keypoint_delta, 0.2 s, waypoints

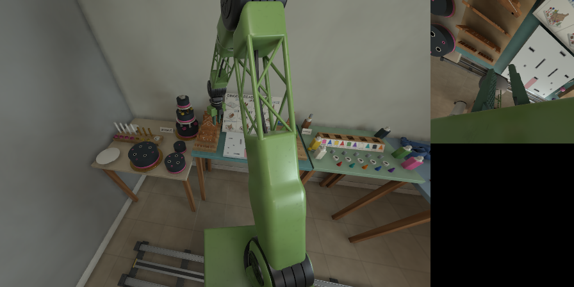R 8 586 760, 0 100 0, 78 0 63, 26. Base. Camera 1633, 0 71 70, 100 0 0

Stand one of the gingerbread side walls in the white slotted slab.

R481516502505500495495500505 B500500500
